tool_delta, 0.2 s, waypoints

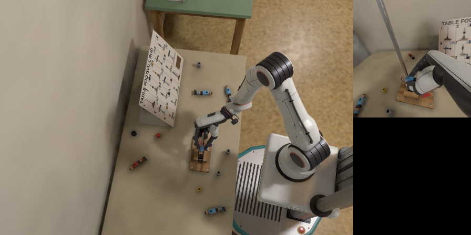R 59 1620 479, -16 72 -67, -97 -1 22, 5, tips 22 48 176, 23 85 178, 10 64 88, -15 61 79, -31 59 72. Base. Camera 1759, -4 93 36, 100 4 0

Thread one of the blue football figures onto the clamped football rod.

R499500499500500500502t500498500i499502500m500500500r500500500l501500500 B500500500
